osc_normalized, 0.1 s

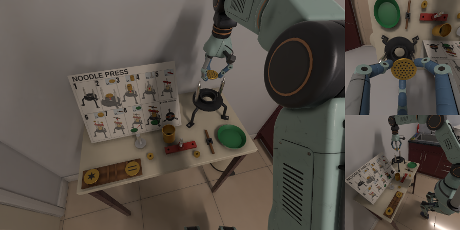R 568 59 261, -1 0 -100, 25 97 0, 51, tips 0 -32 146, 32 18 146, -28 16 146. Base. Camera 49 210 653, 62 0 -78, 0 -100 0

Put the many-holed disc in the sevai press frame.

[0.015, -0.024, -0.003, 0.000, 0.000, 0.000, 0.48, 0.000, 0.000, 0.000, 0.000, 0.000, 0.000, 0.000, 0.000, 0.000, 0.000, 0.000, 0.000]
